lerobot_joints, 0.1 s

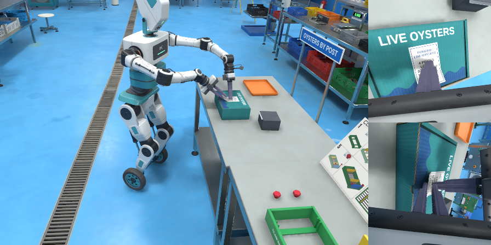R joints 83 19 -100 96 -147 51 -19, 600 54 105, 67 38 -64, 55 31 77, 12. L joints 87 21 -91 63 -89 66 71, 642 76 98, 24 -27 -93, 44 -83 35, 0. Torso joints 353. Base. Camera 1067 -1673 972, -34 78 -52, 91 41 2
{"right_j1.pos": 82.6, "right_j2.pos": 19.4, "right_j3.pos": -100.5, "right_j4.pos": 95.7, "right_j5.pos": -146.6, "right_j6.pos": 50.5, "right_j7.pos": -19.1, "right_grip.pos": 9, "left_j1.pos": 86.6, "left_j2.pos": 20.5, "left_j3.pos": -91.3, "left_j4.pos": 62.9, "left_j5.pos": -89.5, "left_j6.pos": 65.7, "left_j7.pos": 70.7, "left_grip.pos": 0, "t1.pos": 352.6, "forward.pos": 0.0, "left.pos": 0.0, "turn_left.pos": 0.0}

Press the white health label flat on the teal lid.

{"right_j1.pos": 82.7, "right_j2.pos": 21.1, "right_j3.pos": -100.3, "right_j4.pos": 98.9, "right_j5.pos": -147.2, "right_j6.pos": 52.0, "right_j7.pos": -18.3, "right_grip.pos": 9, "left_j1.pos": 86.2, "left_j2.pos": 20.3, "left_j3.pos": -91.5, "left_j4.pos": 62.4, "left_j5.pos": -89.6, "left_j6.pos": 65.4, "left_j7.pos": 70.6, "left_grip.pos": 0, "t1.pos": 352.3, "forward.pos": 0.2, "left.pos": 0.2, "turn_left.pos": 0.0}
